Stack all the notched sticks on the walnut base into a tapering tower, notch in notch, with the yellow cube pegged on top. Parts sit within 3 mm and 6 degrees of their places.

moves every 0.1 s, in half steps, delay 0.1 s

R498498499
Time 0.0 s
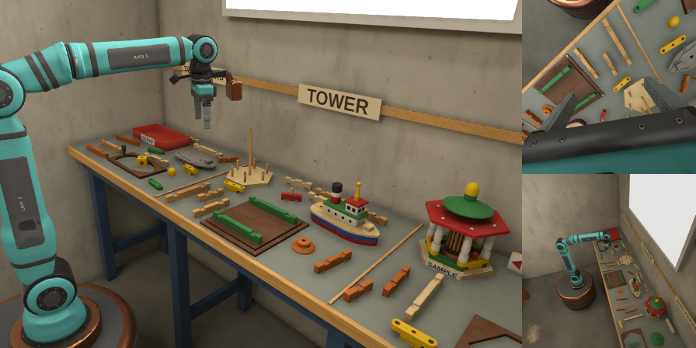C524 R451591558500600500463500593110

E510503
E535512
E570523
E603534
E622540
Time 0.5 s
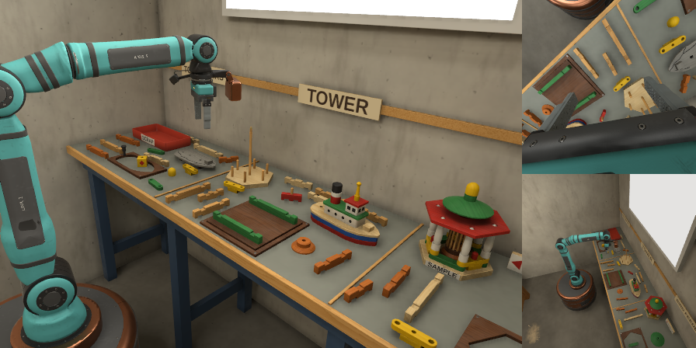C524 R451591558500600500463500593110

E622541
E601534
E566522
hold
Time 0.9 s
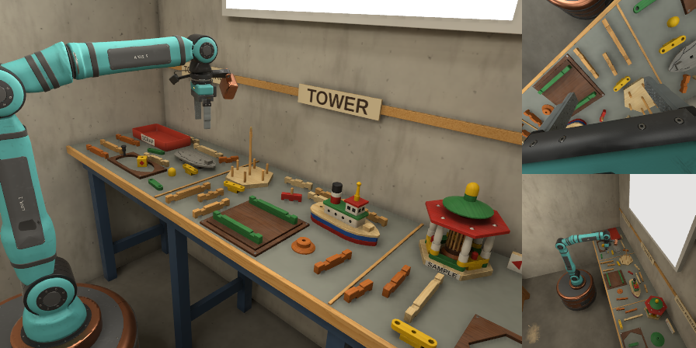C524 R451591558500600500463500593110

hold
hold
hold
hold
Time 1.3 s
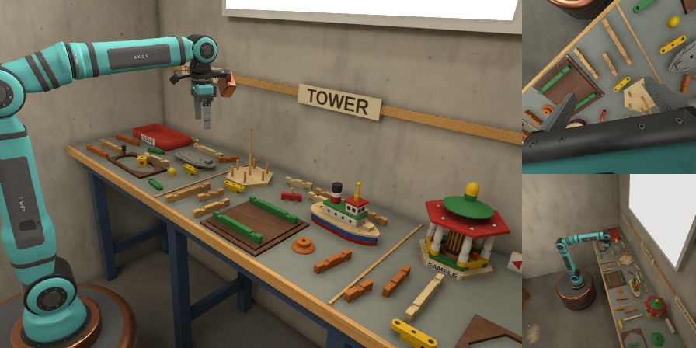C524 R451591558500600500463500593110

hold
E498500
E486500
E462500
E430500
E396500
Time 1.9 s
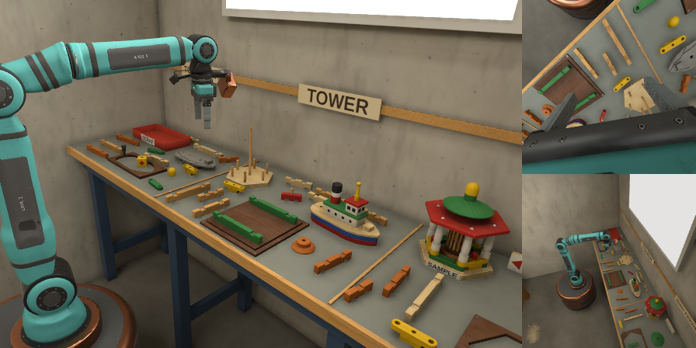C524 R451591558500600500463500593110

E368500
E346500
E334500
E332500
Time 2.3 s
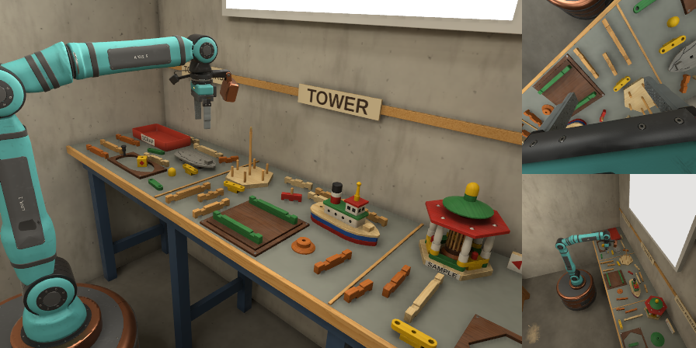C524 R451591558500600500463500593110

E340500
E357500
E383500
E416500
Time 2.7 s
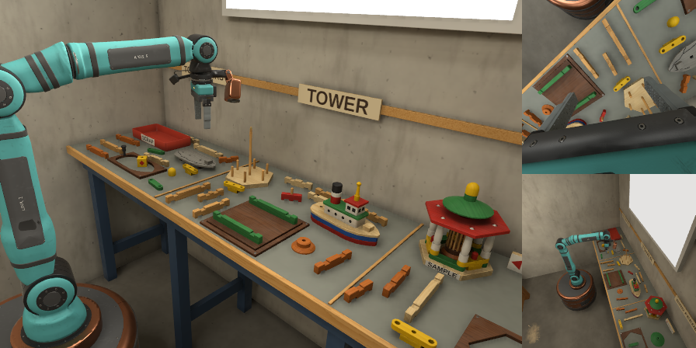C524 R451591558500600500463500593110

E451500
hold
hold
hold
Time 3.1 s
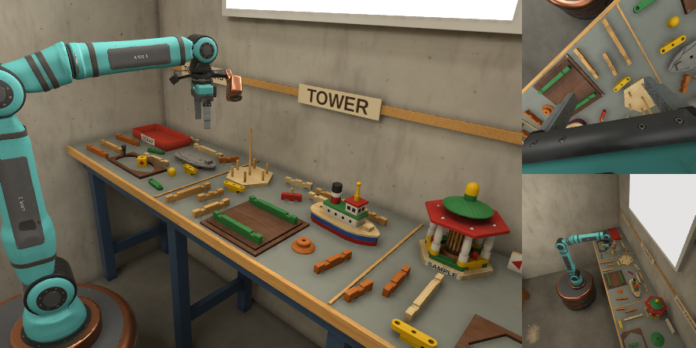C524 R451591558500600500463500593110

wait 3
E504501
E523508
E554518
E589529
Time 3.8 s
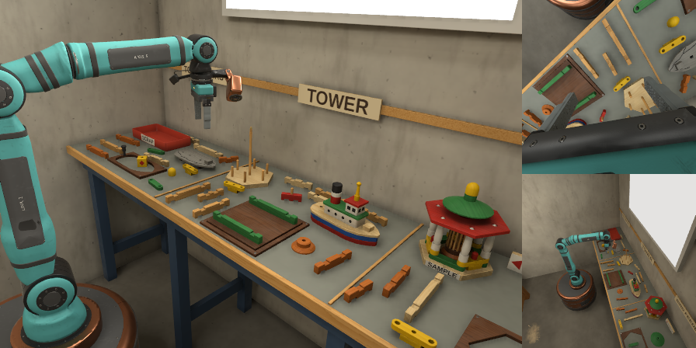C524 R451591558500600500463500593110

E616537
E627541
E618538
E591529
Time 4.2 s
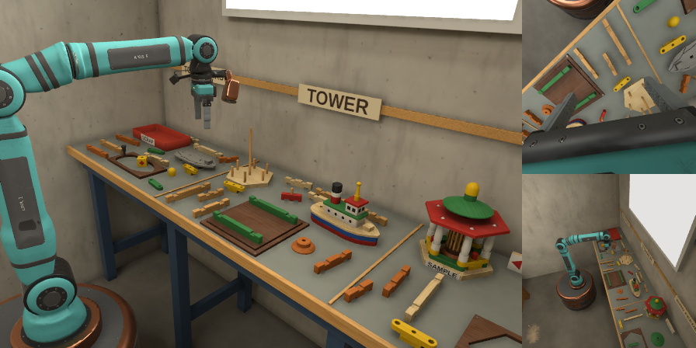C524 R451591558500600500463500593110

hold
hold
hold
hold
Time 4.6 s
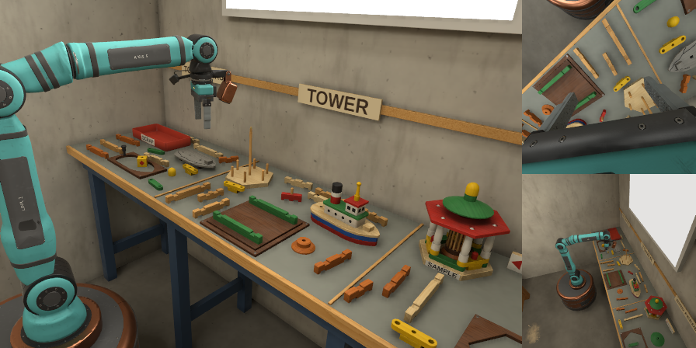C524 R451591558500600500463500593110

hold
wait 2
B503500500
B513502500
B528505500
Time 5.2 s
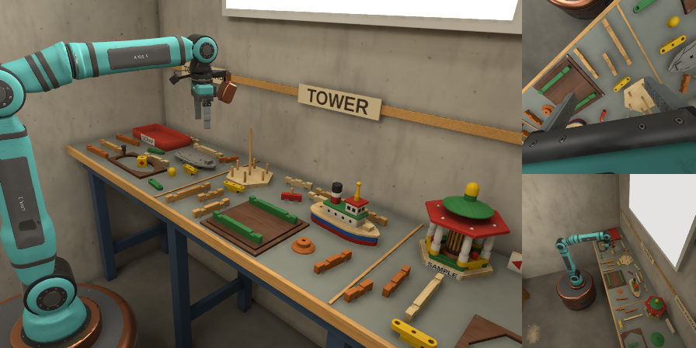C524 R451591558500600500463500593110

B543509500
B553511500
B556511500
B551509500
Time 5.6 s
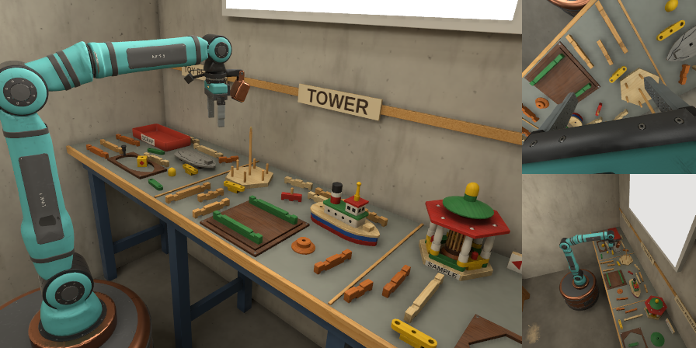C524 R461591565500600500463500593110

B540507500
B523504500
hold
hold
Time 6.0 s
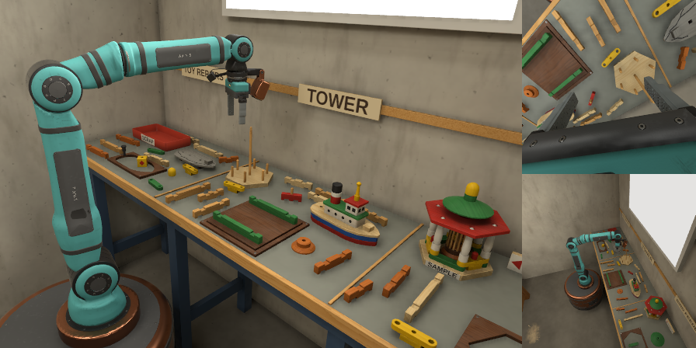C524 R478592575500600500463500593110

hold
hold
hold
hold
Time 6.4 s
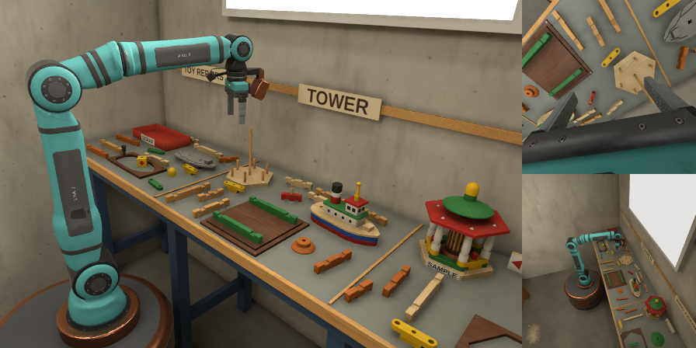C524 R477591575500600500463500593110

hold
R500492496500500500460
R499486491500500500460
R505482472500496500460
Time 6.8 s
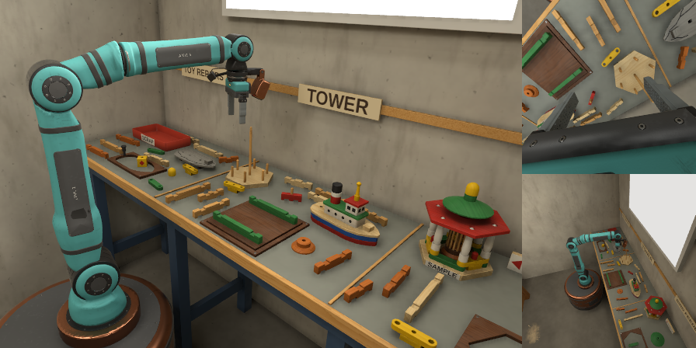C524 R478591575500600500463500593098

R509480450501494498460
R518478419501490498460
R526476398503490499478
R532478383503488499500
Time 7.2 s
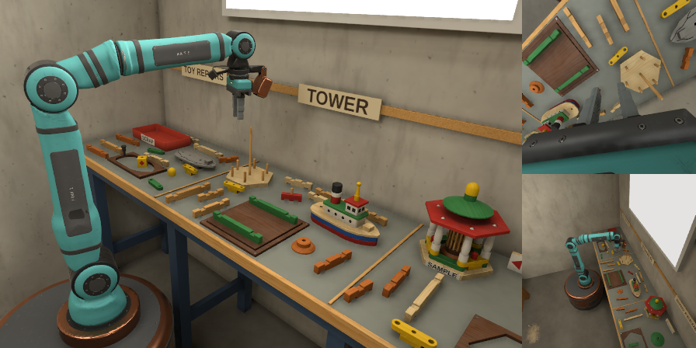C524 R480588566501600501459500591026

R537480376502486496500
R540480375500486496500
R544482374500486496500
R549482376501486498500
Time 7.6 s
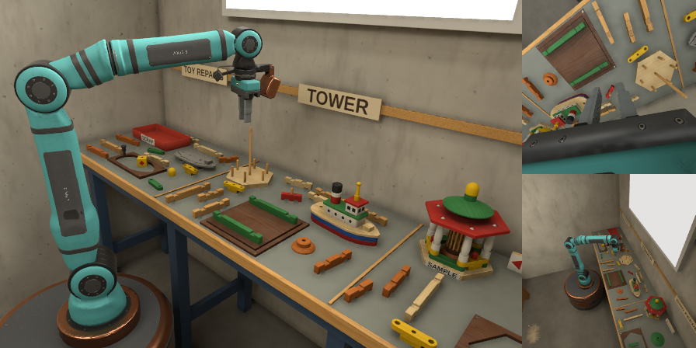C524 R487584544502600503451499587026

R553484378501486498500
R557484381499486497500
R559486384499488497500
R561486385499488497500
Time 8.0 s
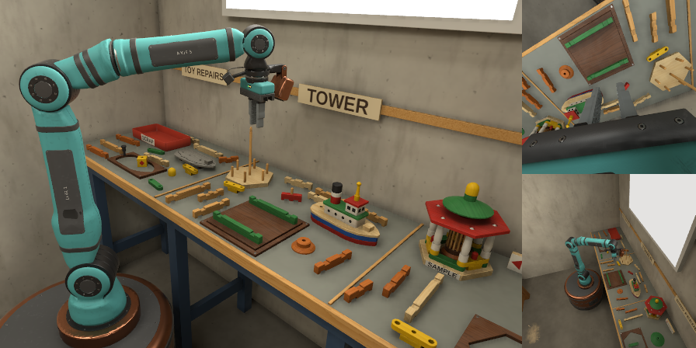C524 R495582526502600504445498584026

R566486385499488497500
R573488387500488497500
R574488390500488497500
R577490393500488497500
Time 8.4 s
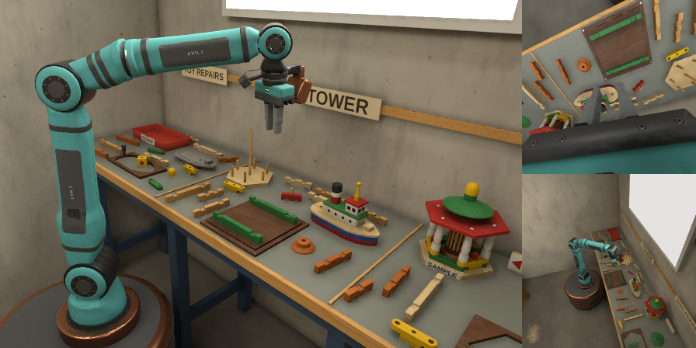C524 R509580503504600505438498579026

R580490397500490497500
R583492400500490497500
R588492404500492497500
R591494406500492497500
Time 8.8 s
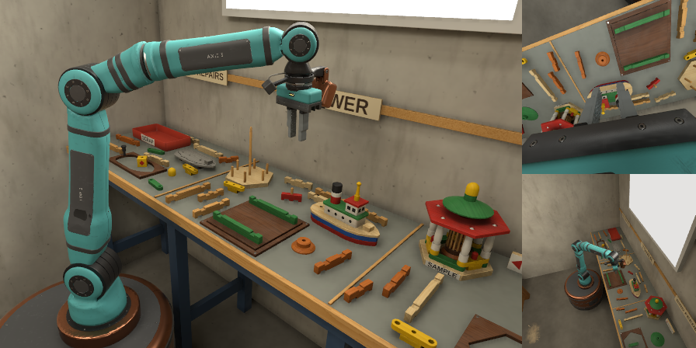C524 R524578484505600506433499574026

R593496409500492497500
R594498413
R598500417499494499500
R601504422499496499500
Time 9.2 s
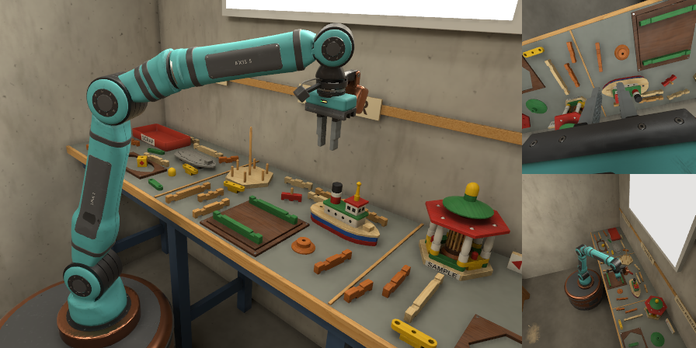C524 R541578468506600507430499571026

R603508424499496499500
R605512427
R606518431
R607526435500500500500
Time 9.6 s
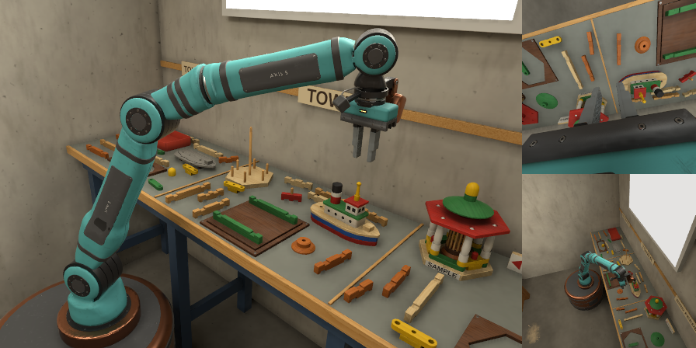C524 R560580454506600506428500570026

R607534440
R605546445
R601560449
R591576456
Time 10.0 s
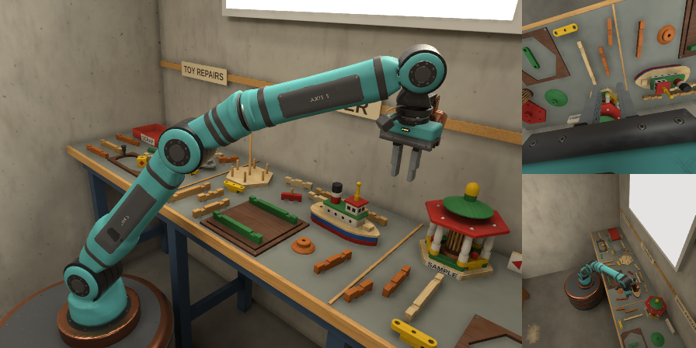C524 R577585444506600507428500570026

R581588463
R568600473
R557608478
R541616485
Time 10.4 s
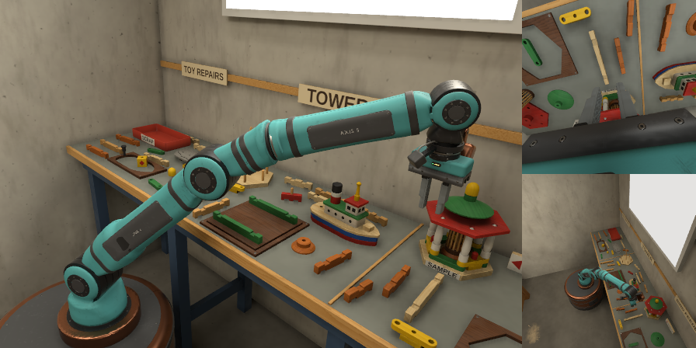C524 R594603436506600507428500570026

R528622489
R514624494
R504624499
R500616500
